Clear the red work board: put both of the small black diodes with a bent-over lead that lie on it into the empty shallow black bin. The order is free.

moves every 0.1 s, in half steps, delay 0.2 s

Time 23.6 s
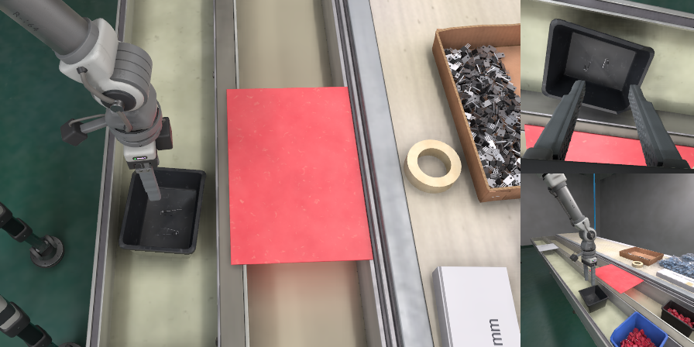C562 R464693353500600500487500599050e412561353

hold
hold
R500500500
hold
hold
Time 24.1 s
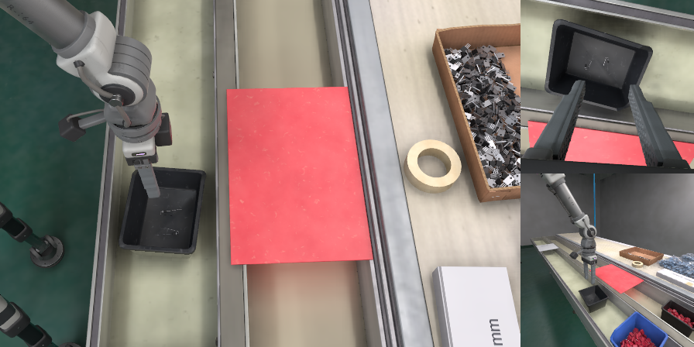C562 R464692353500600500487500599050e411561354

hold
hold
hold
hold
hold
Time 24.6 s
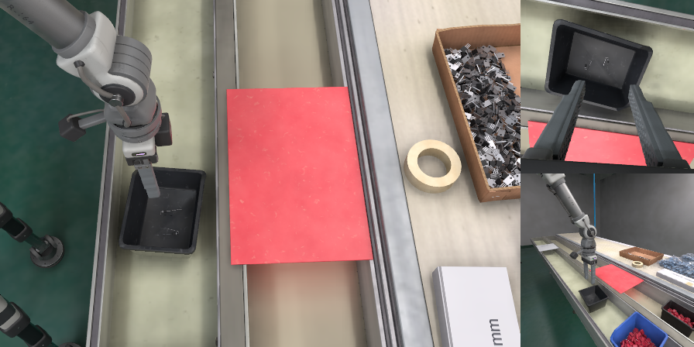C562 R464692353500600500487500599050e411561353

done
